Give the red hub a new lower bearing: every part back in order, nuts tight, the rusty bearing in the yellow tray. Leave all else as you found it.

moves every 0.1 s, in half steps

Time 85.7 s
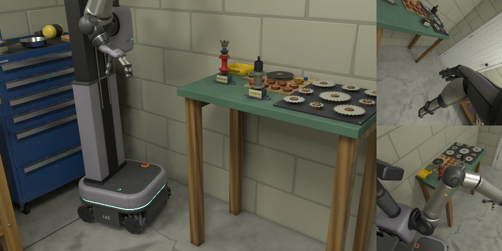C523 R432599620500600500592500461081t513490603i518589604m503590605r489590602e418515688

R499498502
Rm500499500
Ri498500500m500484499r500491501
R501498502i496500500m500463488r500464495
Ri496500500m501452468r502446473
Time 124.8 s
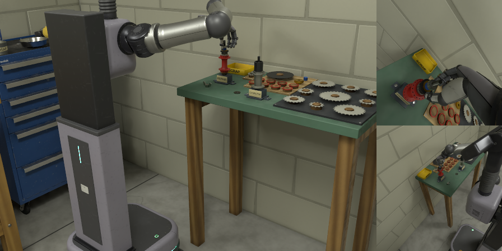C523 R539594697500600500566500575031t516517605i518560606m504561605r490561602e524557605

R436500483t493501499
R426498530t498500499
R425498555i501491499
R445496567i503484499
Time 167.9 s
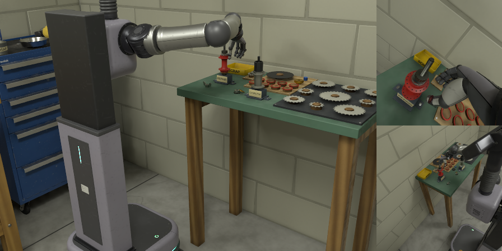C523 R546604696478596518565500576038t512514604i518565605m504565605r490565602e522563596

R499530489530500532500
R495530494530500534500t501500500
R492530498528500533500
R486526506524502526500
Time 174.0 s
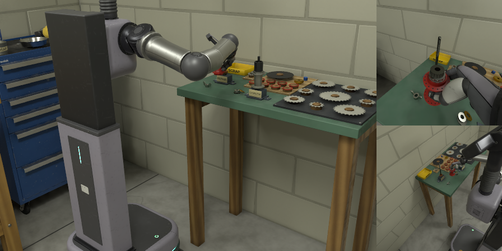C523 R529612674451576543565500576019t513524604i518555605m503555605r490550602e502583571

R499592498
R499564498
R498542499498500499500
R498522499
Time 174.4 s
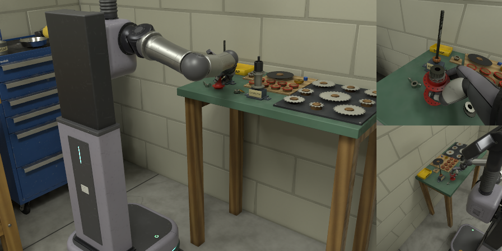C523 R529626674451576542565500576019t513524604i518555605m503555605r490550602e502583571

hold
hold
hold
R499500502t502514496i499492498m500495499
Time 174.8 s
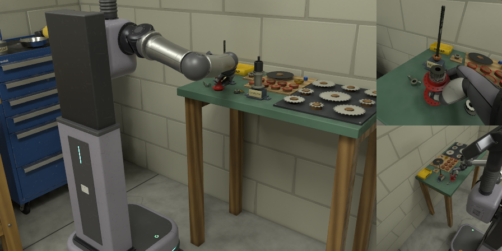C523 R529627674451577542565500576019t513524604i518555605m503555605r490550602e502583571

Rt501505499i500497499m500498499
Rt500499500i500501500m500501500r500501500
Rt500498500i500502500m500502500r500502500
R508498494t500497500i500503500m500504500r500504500
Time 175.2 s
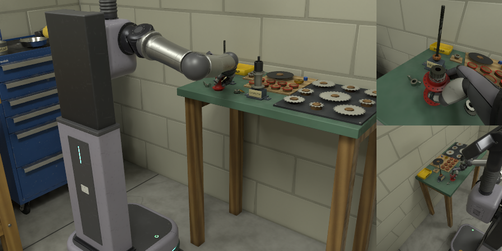C523 R529627674451577542565500576023t513522604i518557605m503557605r490551602e503583571

R517496486t500496500i500504500m500505500r500505500
R527494479497500497500t500488500i500512500m500512500r500518500
R533488479494500492500t500486500i500513500m500513500
R541480489487500486500r500513500
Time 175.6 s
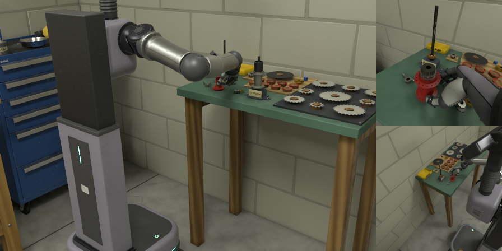C523 R533626670453579540565500576046t513510604i518569605m503569605r490567602e502584571

R548470506483500480500i500505500r500508500
R553464541480500475500r500504500
R552464572478500475500
R547466595478500475500
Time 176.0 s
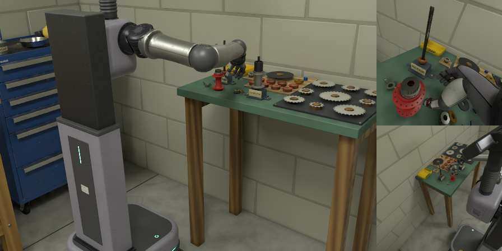C523 R543621677464588530565500576053t513506604i518572605m503572605r489572602e509578577

R536468604480500475500
R511474597486500483500
R486482583493500489500
R464490571
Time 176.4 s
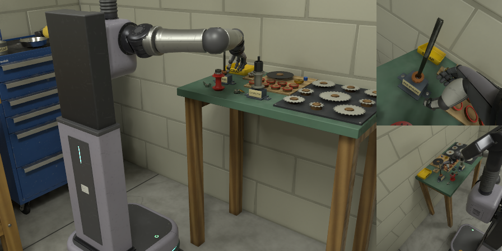C523 R545617692472593523565500576053t513506604i518572605m503572605r489572602e520567592

R455496560
R465498542
R479500521
hold
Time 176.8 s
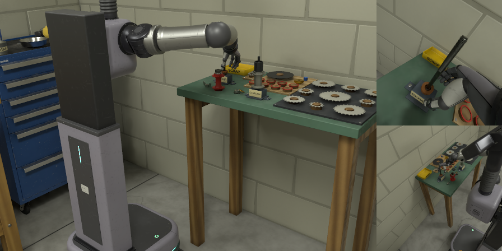C523 R540617699473593523565500576053t513506604i518572605m503572605r489572602e522564598

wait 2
R498498501
Ri500501500m500499500
Rt500496501i499506501m500491498r500495499
Rt500490500i497512500m501472483r500477491
Rt500486500i496514499m502467467r502463471
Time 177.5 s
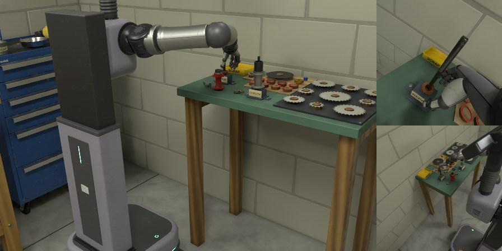C523 R540617699473593523565500576055t513504605i517575606m503567604r490569602e522564598

Rt500487499i496511498m502475464r502468458
Rm501490476r502484463
hold
Rm500499495
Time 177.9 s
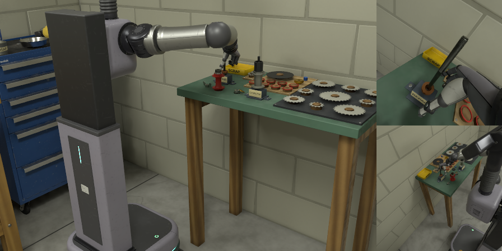C523 R540617699473593523565500576060t513490603i513589604m505536566r491534558e522564598

Rm500500496
R495502503t500508501i500492501
R492510506500502500500t500516501i500488501
R486518511i500488501
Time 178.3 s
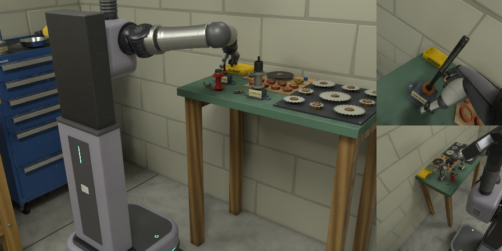C523 R539618699473593524565500576050t513497605i513581605m505536563r492534556e522563598

R484522512t500512500i500488500
R486520511t500504500i500497500
R491516508t500514499i501485499m500500499r500500499
R497510503t500504500i500497500m500501500
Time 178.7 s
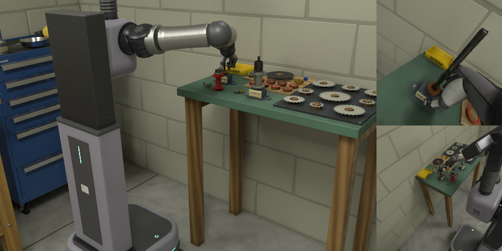C523 R537621701473593524566500575035t513507605i513572605m505536562r492534556e523563600

R498508501t500504500i500495500
Rt501513498i501486498m500500499
Rt502529492i503470491m500500497r500500498
Rt499498500i499502500m500499500r500500501
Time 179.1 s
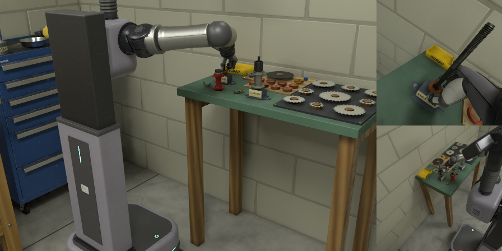C523 R537622701473593524566500575018t514518604i514560605m505537562r492534555e523563600

R498500499t499491501i499508501m500500501r500500501
Rt499490501i499510501
Ri499505500
Rt500499500i500501500
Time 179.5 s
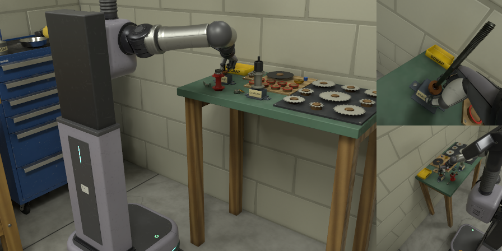C523 R537623701473593524566500575028t513511604i512567605m505537562r492534556e523563600

Ri500499500
Rt500507500i500495500
Rt500506500i500495500
Ri500495500
Rt500504500i500495500
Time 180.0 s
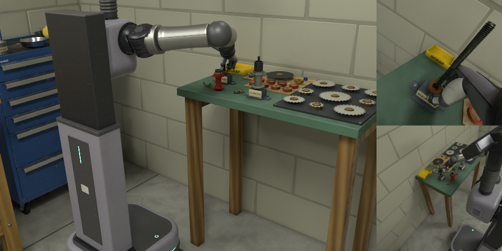C523 R537623701473593524566500575021t513517604i512563605m505537562r492534556e523563600

Rt500504500i500495500
Ri500494500
Rt500501500i500500499
Rt501512497i502486497m500500499r500500499
Rt502525491i504474490m500500497r500500497
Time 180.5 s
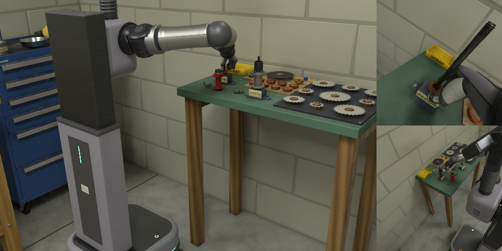C523 R537623701473593524566500575015t513520604i513560605m505537562r492534555e523563600

Rt504534485i506465484
Rm500500497
Rt503533485i506466484m500500497r500500498
R503496497r500500498
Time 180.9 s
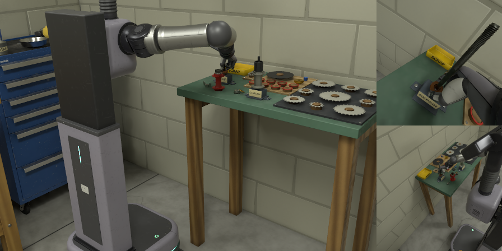C523 R537623701473593524565500576011t515523604i513557605m505537558r492534552e523563601

R503490497m500500497r500500498
R503486497
R501482496m500500498r500500498
R501478496m500500498
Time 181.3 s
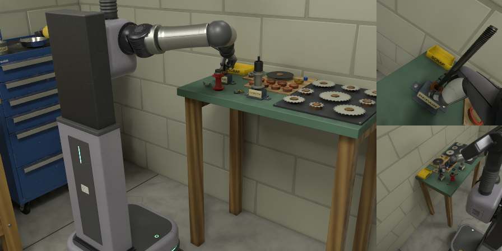C523 R537622701472593523565500576010t515524604i514556605m505537555r492534550e523563601

R503474497
R504472495m500501498r500501498
R504474495
R504484493t501529485i504471484
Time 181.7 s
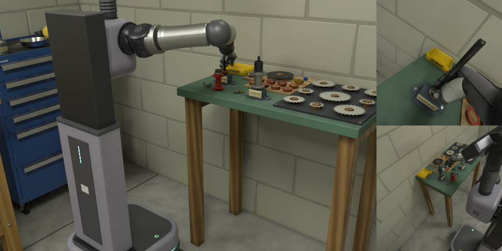C523 R536619702473593523565500576004t516528603i514551604m505538553r492535548e523563600

hold
Rr500501499
R504492493t500522489i504478487
hold
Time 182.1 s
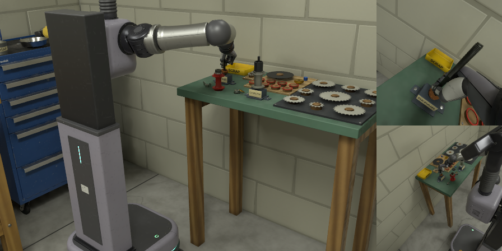C523 R536618702473593523565500576000t518538600i515544602m505538553r491535547e523562600

Ri504476486r500501500
R501500498500500500500t494495505i499503503m500499510r500498509
R501500498t494495504i499502502
Rt494497503i499500502
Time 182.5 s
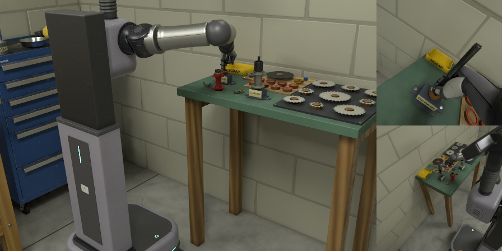C523 R536617701473593524565500576000t516536604i514547605m505536560r492534553e523562600

Rt498503499i501495499r500500502
Rt501518492i504481491m500500498r500501498
R498498501t503529483i507471481r500500497
Rt503532480i507469478m500500497
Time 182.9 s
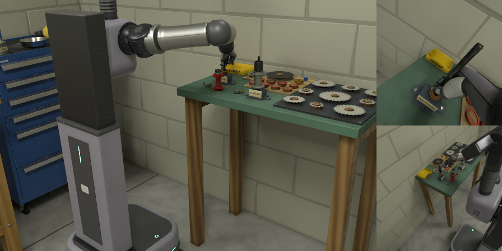C523 R536618702473593523565500576000t516538603i514544604m505537560r492534553e523562600

Ri507471480m500500497r500500498
Rt501528482i506472481r500500498
Rt500525482i506473481m500500498r500500498
Rt497512491i503484490m500499500r500500499
Rt494487500i499508500m500500502r500500503
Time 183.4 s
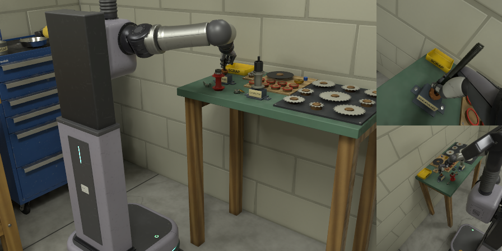C523 R536618702473593524565500576000t520541601i514544604m505537558r492534551e523562600

Rt494469503i498525503m500499503r500500504
Rt495469503i497526503r500500504
Ri498521502m500500502
Rt499490500i499508500
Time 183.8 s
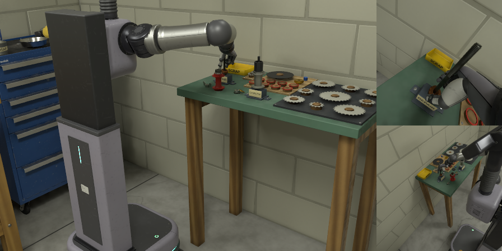C523 R536617701473593524565500576024t514514604i512567607m505536561r492534555e523562600

Ri500501499m500501502
Rt499500500
Rt500501500i501498499
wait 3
Rt500501501
Ri500499500
hold
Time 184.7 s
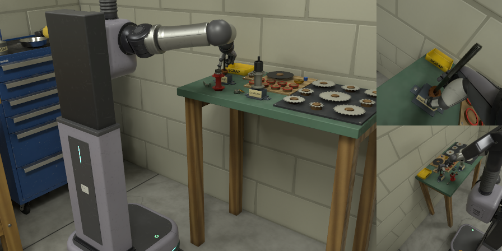C523 R536617702473593524565500576030t513510605i513568606m505537563r492534555e523562600

hold
hold
hold
R499500498
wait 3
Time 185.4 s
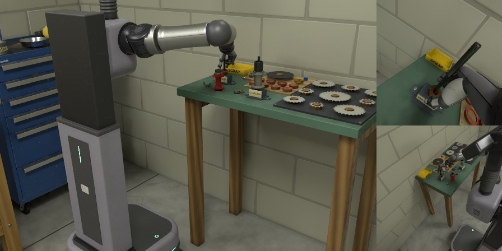C523 R536618701473593524565500576029t513510605i513568606m505537563r492534555e523562600

hold
R502504499
R507510496
R508516494
R506518495
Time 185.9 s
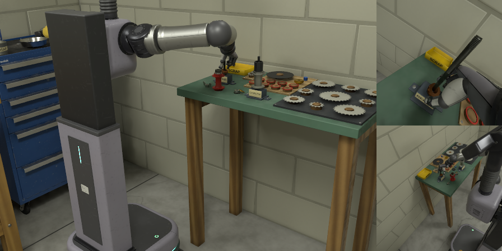C523 R537619701473593524565500576029t513510605i513568606m505537563r492534555e523563600

R501516498
R500512500
hold
hold
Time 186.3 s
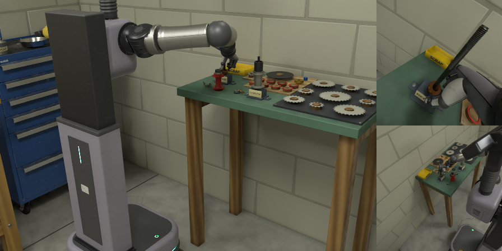C523 R538621700473593524565500576029t513510605i513568606m505537563r492534555e523563600

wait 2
Rt499505500i500495500
hold
Ri500495500
Rt500504500i500493500
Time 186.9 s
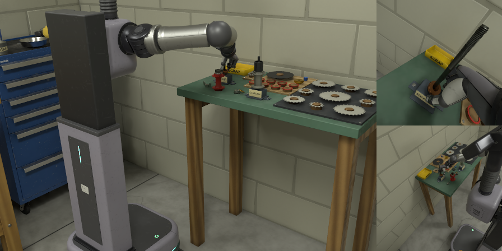C523 R538621700473593524565500576023t512515605i513563606m505537563r492534555e523563600

Rt500504500
Rt500504500i500493500
Rt500505500i500498500
Rt500501500i500496499
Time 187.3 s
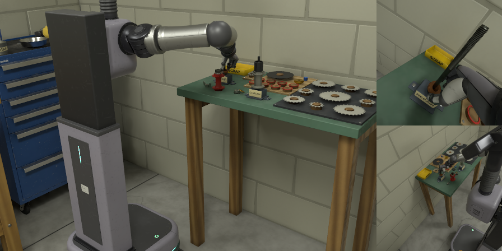C523 R538621700473593524565500576018t512518605i513559606m505537563r492534555e523563600

Rt501513497i502484496m500500498r500500499
Rt502525492i504473490m500500497r500500497
Rt504533486i506466483
Ri506467484m500500497
Rt505532487i507466484m500500497r500500498
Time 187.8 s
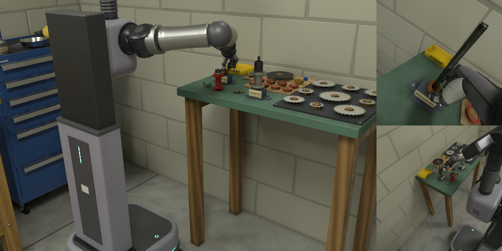C523 R539622700473593523566500576012t511522604i513556605m505537560r492534553e523563600

Ri506467484r500500498
R493494504m500500497r500500498
R491488503
R491484503t506531486m500500497r500500498
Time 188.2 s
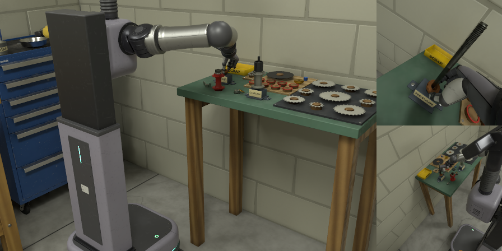C523 R539622700473593523566500575012t511522604i513555605m506537556r492534550e523563600

R491480503
R491476502
R491476502t507529487m500501498r500501498
R491480502500500500500
